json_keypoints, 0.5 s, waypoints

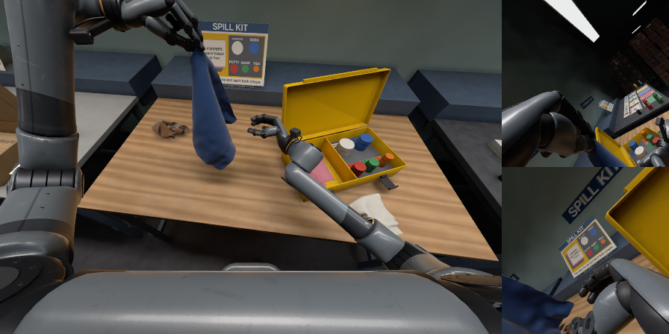R 582 -8 257, 26 95 -15, 96 -26 -1, 31, tips 17 23 123, 26 71 124, 6 71 125, -13 40 67. L 561 123 508, 12 -65 -75, -13 74 -66, 0, tips 16 -41 125, 24 -53 125, 6 -47 125, -14 -43 56. Base. Head 0 55. Camera 122 0 661, 57 0 -82, 0 -100 0
{"right": {"points": [551.0, -122.8, 274.8, 557.4, -1.6, 257.3, 607.0, -15.2, 256.6], "thumb": [17.1, 22.9, 123.1], "index": [25.7, 70.5, 124.4], "middle": [5.6, 71.1, 125.0], "ring": [-13.1, 40.2, 67.2]}, "left": {"points": [546.7, 201.2, 598.3, 559.5, 130.4, 501.7, 562.1, 115.6, 515.0], "thumb": [16.0, -41.3, 124.7], "index": [23.9, -52.6, 125.5], "middle": [5.6, -47.4, 124.7], "ring": [-13.5, -42.6, 56.2]}, "base": [0.0, 0.0, 0.000], "head": [0.001, 0.961]}

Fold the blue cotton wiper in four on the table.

{"right": {"points": [605.1, -116.4, 269.6, 585.9, 3.9, 254.9, 637.5, 1.0, 254.1], "thumb": [16.3, 22.7, 122.9], "index": [25.7, 71.4, 124.4], "ring": [-13.1, 40.2, 67.3]}, "left": {"points": [546.8, 201.3, 598.3, 559.5, 130.4, 501.8, 562.1, 115.7, 515.1], "thumb": [18.9, -62.6, 116.8], "index": [23.0, -42.3, 121.3], "middle": [5.6, -39.4, 120.4], "ring": [-13.4, -42.1, 56.5]}}
